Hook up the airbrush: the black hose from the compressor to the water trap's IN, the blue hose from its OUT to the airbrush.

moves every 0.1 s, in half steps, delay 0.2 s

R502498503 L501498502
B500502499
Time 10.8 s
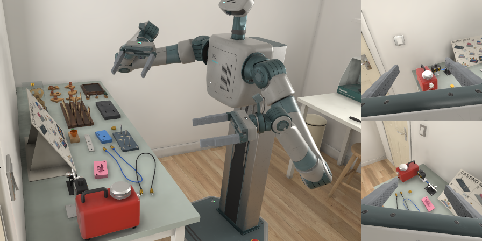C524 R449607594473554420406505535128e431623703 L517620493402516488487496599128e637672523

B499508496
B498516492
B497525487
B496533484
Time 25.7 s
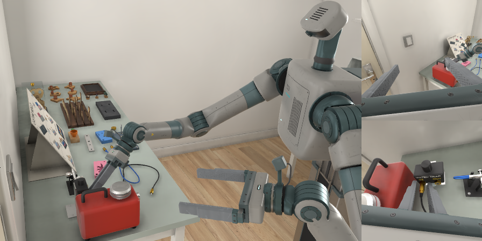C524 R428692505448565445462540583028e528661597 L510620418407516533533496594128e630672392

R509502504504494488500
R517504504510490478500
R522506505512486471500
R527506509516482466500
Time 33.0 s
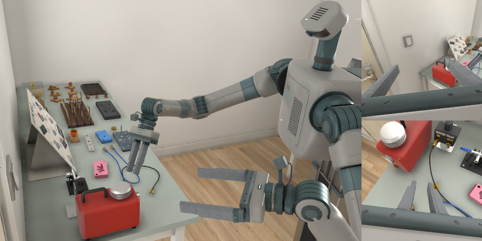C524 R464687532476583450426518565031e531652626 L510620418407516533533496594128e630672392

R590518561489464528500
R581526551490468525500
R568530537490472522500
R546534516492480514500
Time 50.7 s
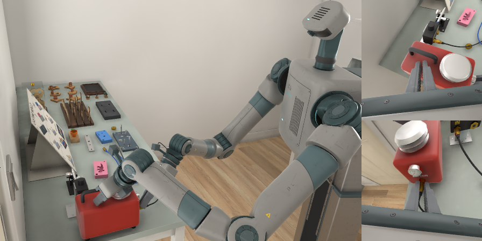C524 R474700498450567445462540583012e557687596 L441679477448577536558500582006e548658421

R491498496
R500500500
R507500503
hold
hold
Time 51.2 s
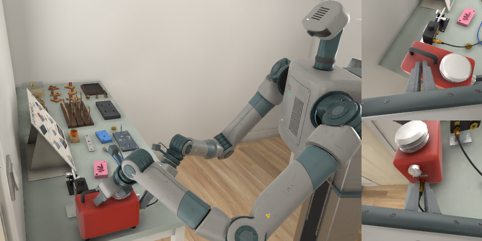C524 R474700498449566445462540583012e558687596 L441679477448577536558500582006e548658421

hold
hold
R500500500500500500500
hold
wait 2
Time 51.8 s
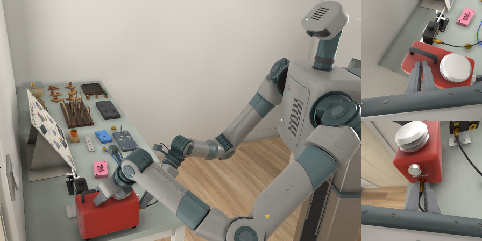C524 R474701498448565445462540583012e559688596 L441679477449578537558500582006e548658420

R500500500
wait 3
R500500500500500500516
hold
hold
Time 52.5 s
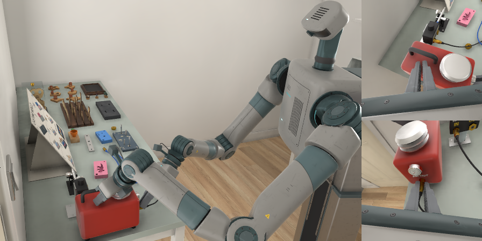C524 R474701498447565445462540583012e559688596 L441679477448577537558500582006e548658420

hold
R502496503 L503518501
R510486508 L506492499499500498500
R520470516 L511460495500500500500
R530446526 L520422490
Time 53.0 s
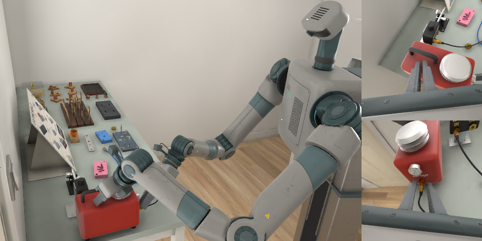C524 R474700498447565445462540583028e559688596 L441679477449578537558500582006e548658420

R541420531 L528388485501500502522
R546404532 L538378481
R546400532 L539378476
R542408526 L539384476e482452476
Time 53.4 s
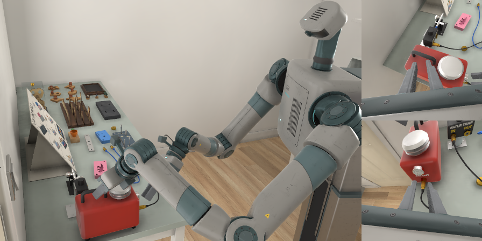C524 R478691502447564445462540583028e559688599 L444667475448577537557500582028e547655417

R536420520 L538394474e484456479
R528440515 L533416482
R521458511 L525440487
R513476506 L515466493
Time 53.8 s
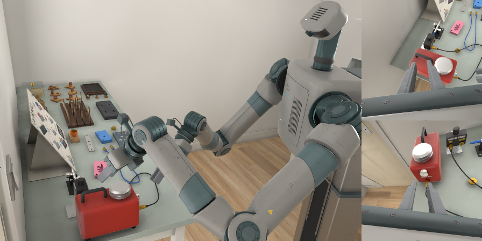C524 R485677506447564445462540583028e556686601 L450649470448577537557500582028e545647412

hold
hold
hold
hold
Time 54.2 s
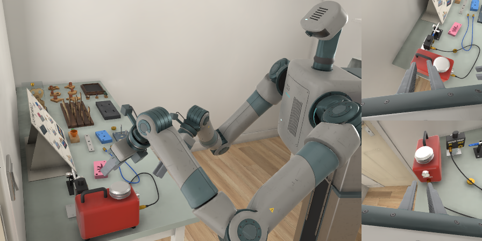C524 R487672507447565445462540583028e554684600 L452643469448577537558500582028e544643410

hold
hold
hold
R504498502
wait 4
B500498500
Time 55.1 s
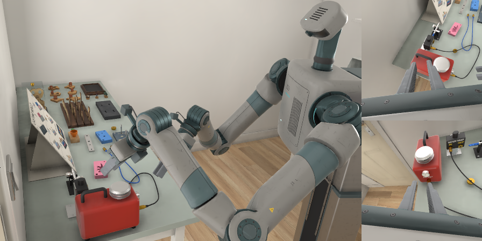C524 R487672507448565445462540583028e554684600 L452643469448577537558500582028e544643410

B501494501
B502488503
B503482504
B504475505
B505469506
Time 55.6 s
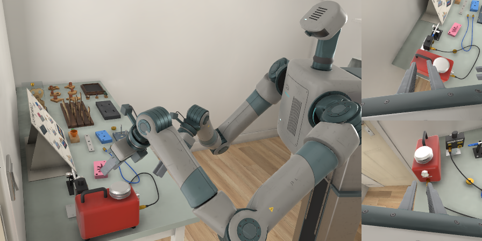C524 R487672509448565445462540583028e553684603 L452643470448577537557499582028e544643412

B506464507
B506459508
B507454509
B508449510
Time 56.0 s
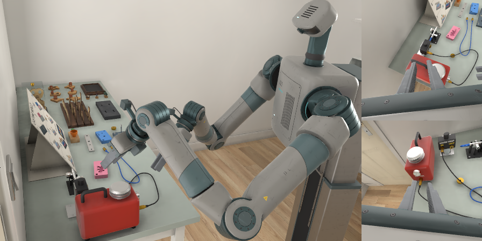C524 R484672519449565444460540582028e549684614 L450643480448577536556500583028e543643423

B509444511
B509440511
B510437512
B511435513
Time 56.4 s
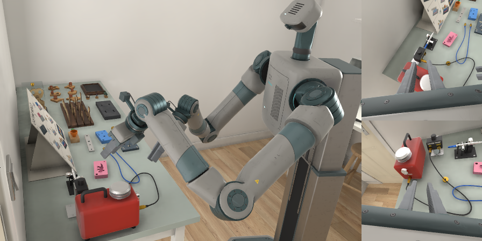C524 R479672535450565442458540581028e541684632 L446643495447577534553499585028e541643442

B511432514
B511430514
B512428514
B512427514
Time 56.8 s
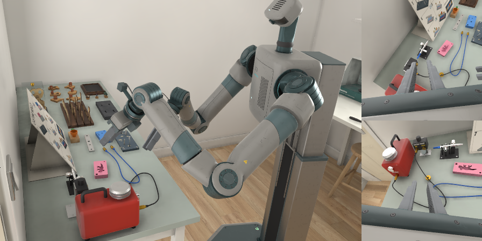C524 R472672557453565440455540579028e531684656 L441643516445577532550500587028e538643466

B512426514
R501498502 B512427514
B512427514
L503498501 B511429514
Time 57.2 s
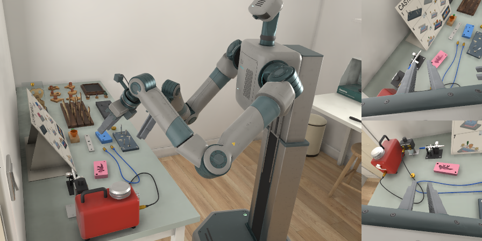C524 R464672581455565438451540577028e518684682 L434643539444577530546500589028e533643493

B511430514
B511432514
B511435513
B510438512
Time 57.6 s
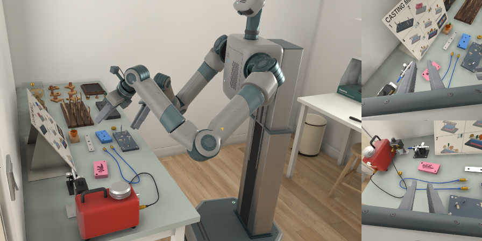C524 R454672604458565436448540575028e504684708 L426643561443577527543500590028e527643519

B509441511
B509445511
B508450510
B507455509
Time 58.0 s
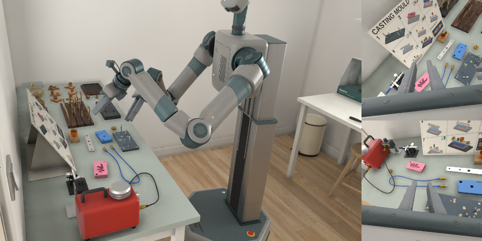C524 R445672624460565435445541573028e491684729 L419643579442577525539500592028e521643541

B506460508
B506465507
B505471506
B503477505
